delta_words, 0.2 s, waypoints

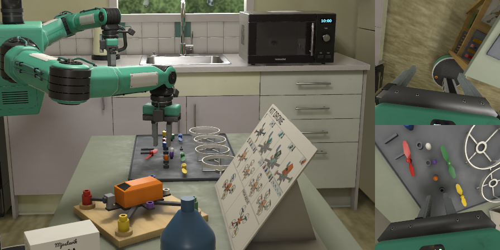R -82 468 1655, -1 100 0, 97 1 -23, 30. L -318 317 2282, 0 100 0, 25 0 -97, 110. Base. Camera 1341, 0 24 97, 100 1 0

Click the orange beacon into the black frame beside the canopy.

R right 7 down 13 away 30 ccw 3 L right 0 tipaway 0 B500500500
